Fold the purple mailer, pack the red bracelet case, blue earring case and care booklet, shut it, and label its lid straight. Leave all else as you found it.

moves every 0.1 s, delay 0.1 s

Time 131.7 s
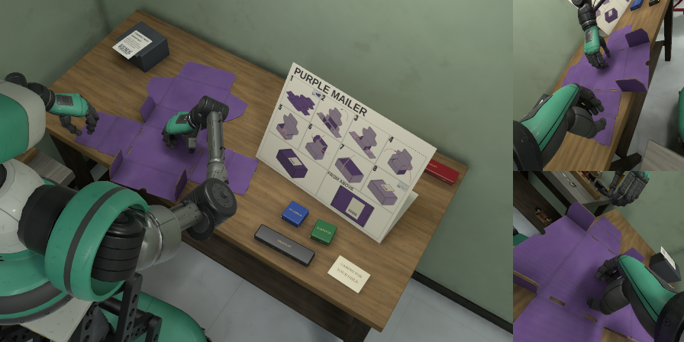C557 R444822480499600500406499535042t515519625i521575626m504575625r487576622l472578610e472756394 L377803479500600500406500465013t515466623i521438625m504437625r488437621l472435609e282734437

R501508499 L484503518500481500500t501492498i500505499m500503499r500502500l500502500
Rt498500500 L484504519500480500500t500499500i500501500m500501500
Rt498500499 L484506519500480500500t500503501m500501500
Ri500501500 L485509520500481500500t500501500i499500500m500501500r500501500
L485511520500481500500t500501501i500501500r500501500l500501500
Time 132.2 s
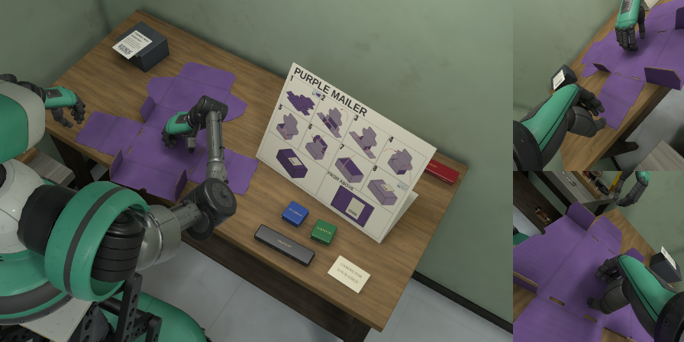C557 R444822480500600500406500535043t515518625i521577625m504575625r487576622l472578610e472756394 L368805489500600501425500434010t515465624i521440625m504440625r488439621l472437609e279731435

Rm501501501 L485511521500480500500t500496499i500502499e502504501
Ri501500500 L486511520500482501500t501489497i500505499m500503499
Rt498501500 L492507514500489501500t500502500i500500501m500501500
L498503505500496500500
Ri500499501m500502501 Lt499507502m500499501
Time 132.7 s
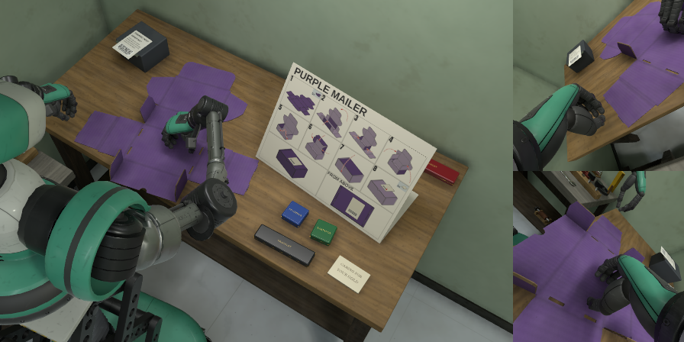C557 R444822480500600501406499535043t516517624i522577625m505575625r487576622l472578610e472757393 L362810497500600500446500416004t515461623i521442625m504442625r488440621l472438609e280734435

Rt497502500
Ri499499500 Lm500499500
Ri499499500
Ri499498500
Rm500502500 L501501502
Rt499502500
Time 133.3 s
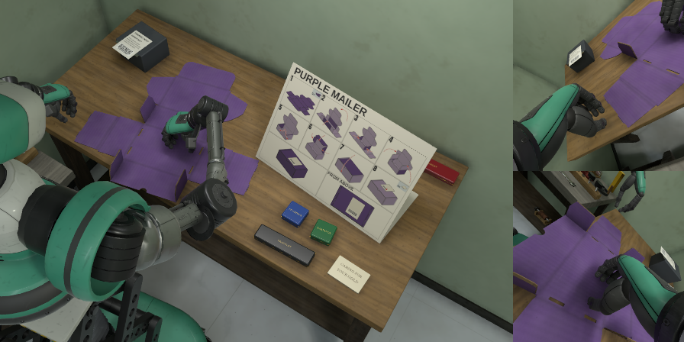C557 R444822480499600501406499535043t514518624i521577626m504575625r487576622l472578610e472757393 L362810497500600501446501416010t515466624i521441626m504441625r488440621l472438609e280734435

Ri500498500
hold
Ri500497499m499501500
hold
Rt500502500 Le500508495
Ri500499500 Le501513492
Ri500501501m500500501 Le501515491
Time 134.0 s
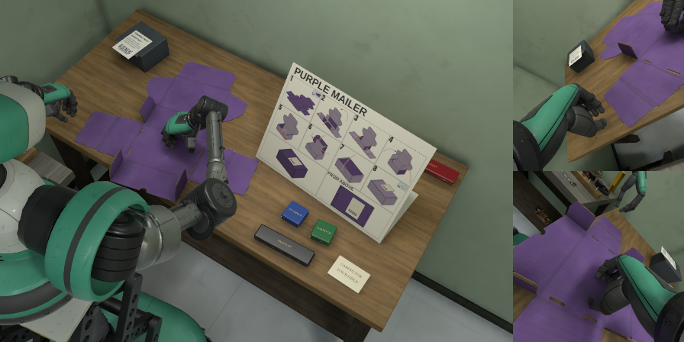C557 R444822480500600500406500535042t514518624i521574625m504577625r487576622l472578610e472757394 L362810498500600501446501416010t515466624i521441626m504440625r488440621l472438609e280736434

Rm500499501 Le501513492
hold
Ri500502500
Rt501502500
Rm500499500
Ri500502500
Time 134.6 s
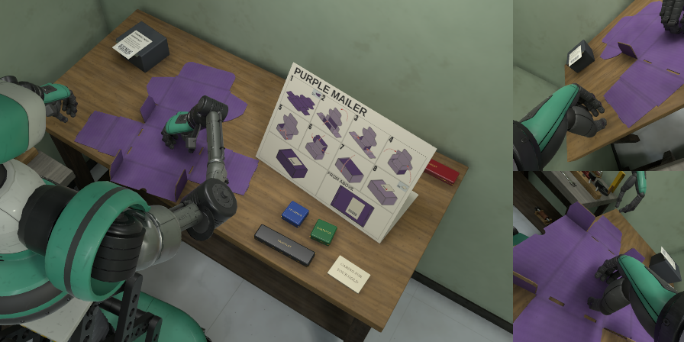C557 R444822480500600501406500535042t515518624i521575625m504576625r487576622l472578610e472757394 L362810497500600501446501416010t515466624i521441626m504440625r488440621l472438609e281740431

L500502501
Rm500498500 L496513501
Rm500498501 L491526502499499500500
Ri500502501 L493528502
Rm500497501 L498523501
L501518500
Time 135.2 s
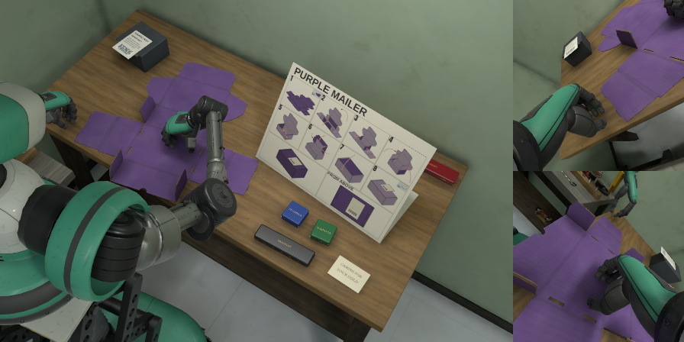C557 R443822480500600501406499535043t515518624i521575625m504576625r487576622l472578610e472757394 L359819498500600500447500415010t515466624i521441626m504440625r488440621l472438609e282743430

Rt501503500 L503515499
Rm500498500 L505509499
L506504498
L508504498t502499500i500499500
L508504498
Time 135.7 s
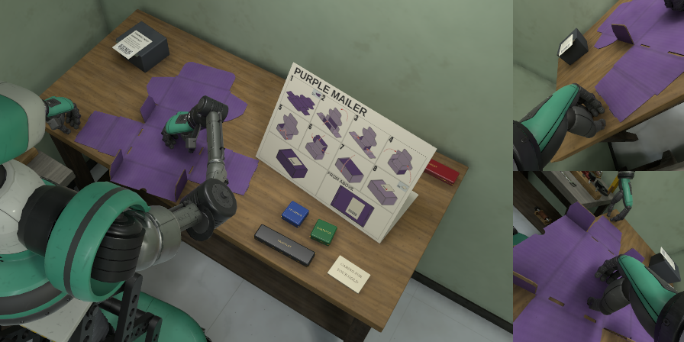C557 R444822480499600501406499535042t515518625i521575626m504576626r487576622l472578610e472757394 L361824497500600500447500415010t512466624i521442625m504440625r488440621l472438609e284747429

L506504498t504499500i501498500
Ri501502500
Lt505500501
hold
Lt506500501
Ri500502500 L502504499
Rm499497500 L503504499t507500500i499500500
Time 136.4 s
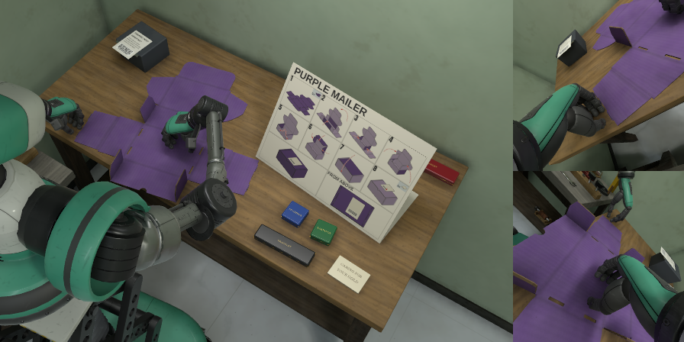C557 R444822480500600501406499535043t515518625i521576626m504576626r487576622l472578610e472757394 L363823497500600500447500415010t513465624i522440625m504440625r488440621l472438609e285748429

Rm499497499 L503504499t506501500
L502504499
Rt502503500i499500500
Rm501502501
Lt502502501i501500500
Ri500499500 L502504499
Rm500502500
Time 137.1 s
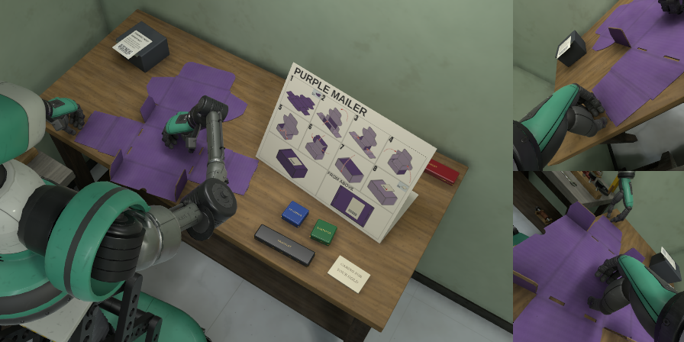C557 R444822480500600501406500535042t515519624i521577625m504574625r487576622l472578610e472757394 L364824497500600500447500415009t517465624i521441625m504441625r488440621l472438609e285749429

Ri499498500 L503504499t501503501
Rt502502500
Ri499498500 L502504498t500503501i500500501
Ri499498500m500501501 L502504498
Ri500497500
L501502499496500495500t500503501
Rm500502500 L499501500492501488500i501499500
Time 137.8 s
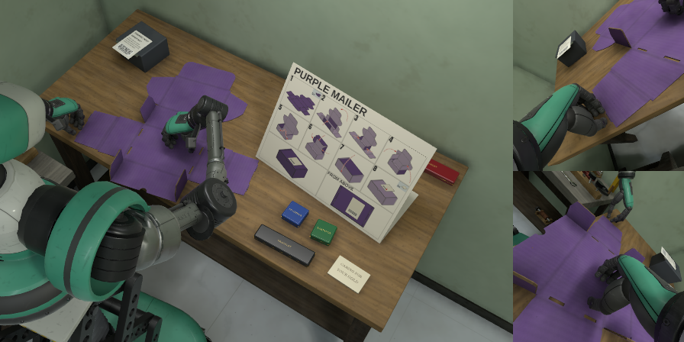C557 R444822480500600501406500535042t515518624i521576625m504575625r487576622l472578610e472757394 L364823497501600500447500415009t516465625i521442626m504441625r488440621l472438609e285749429

Rt503502499 L498499501490501485500t500503500
L499497501490500485500t499502500i501498500
Ri499498500 L500496501490500485500t499499499
Rt501502500 L499496501491500485500
Ri499500500 L499496502491500485500t499498500i501497501
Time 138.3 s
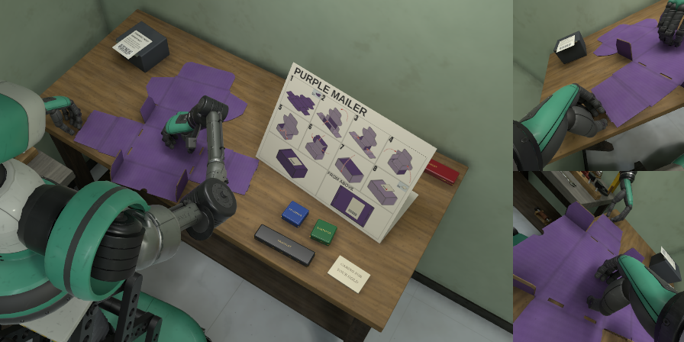C557 R443822480499600501406499535041t517519624i521574625m504576625r487576622l472578610e472757394 L363822496526595482447499416010t516467625i521442625m504441625r488440621l472438609e282743431

Rt500501501 L500497502491499485500
L501497502490499484500
Rt500500501i500501501m500500501 L501497501490500484500i500496501
Rt499500501 L501497501490500485500
L502497500490500485500i500495501
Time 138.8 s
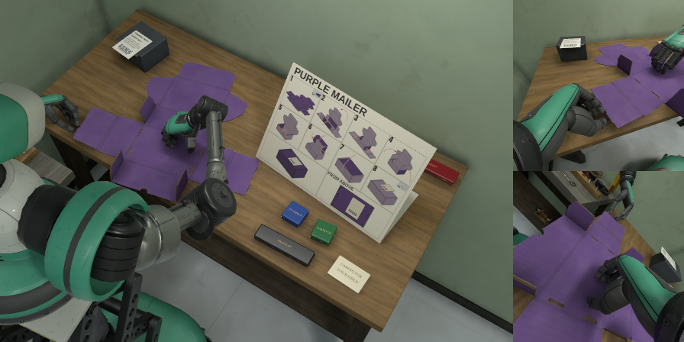C557 R443822480500600500406500535040t516519624i521574625m504576625r487576622l472578610e472757394 L363820496551580468447500415009t515466625i521443625m504440625r488440621l472438609e283747429

Ri500502500 L503497500490500485500
Rt498499500 L503497500491500485500
L503497500491500485500i501494502
Ri500502500 L503497499491501485500
Rt498499499 L503498499493501490500
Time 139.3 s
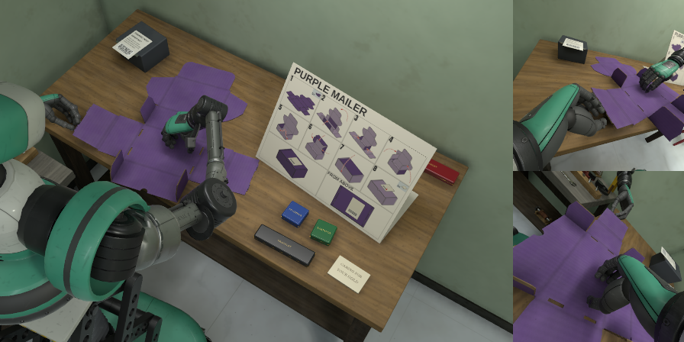C557 R443822480500600500406500535040t516519625i521574625m504576625r487576622l472578610e472757394 L364817496570556457447500415010t515466625i521441625m504440625r488440621l472438609e289756427

Rt497498499i501503500 L503500500
hold
Rm499500501
L503501499500499500500
Rt497499501i500503501 L509500496499495499500
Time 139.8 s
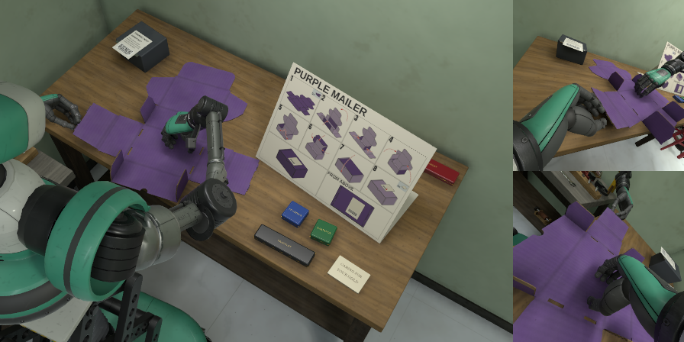C557 R443822480499600501406499535042t516518624i521575625m504575625r487576622l472578610e472757393 L365816496574550454447500415010t515466625i521441625m504440625r488440621l472438609e292759427

Rm500501501 L517498491498490498500
L524495486498491498500i500494502e489498485
L528494481
L532494479499499500500i500502499
Rt501505500m500503501 L533495478i500504498
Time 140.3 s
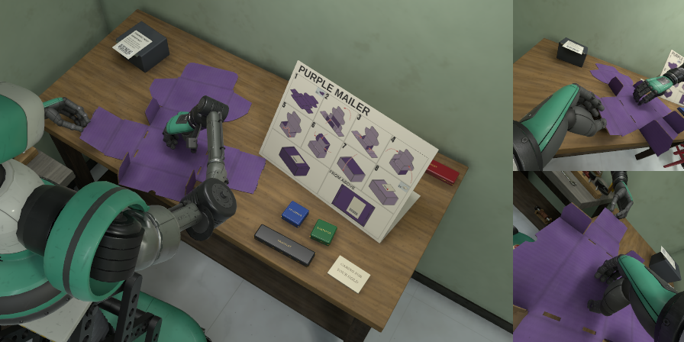C557 R444822480500600501406500535045t512513625i521573625m504574625r487576622l472578610e472756394 L373813491580548463457500410012t515466625i521436627m504441625r488440621l472438609e288758422

Rt502507500i500506501 L533496477i500504499
Rt503508500m500504501 L533498476
Ri500507501 L534500478t499500499
Rt504508499m500504501 L534503479
Ri500507501 L533506481t493504500e507505503
